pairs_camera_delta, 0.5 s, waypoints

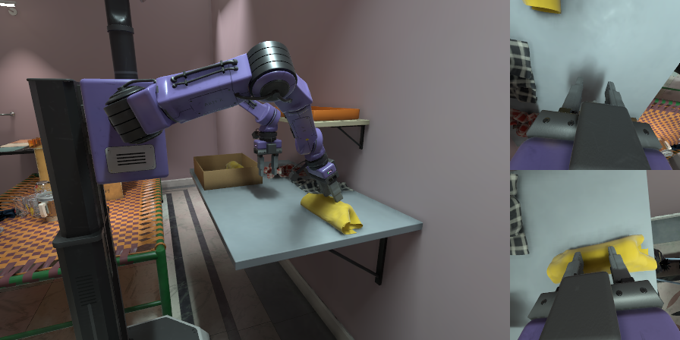R 256 82 902, 45 81 37, 35 22 -91, 48. L 48 8 1038, 1 97 26, -95 9 -31, 43. Base. Camera 1191, -1 -97 -26

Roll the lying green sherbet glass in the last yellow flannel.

R: position x=+23 y=-4 z=+8 | L: position x=+1 y=+0 z=+0 rotation rx=+0.0 ry=+0.0 rz=+0.1 | base forward=+0 left=+0 turn_left=+0.0
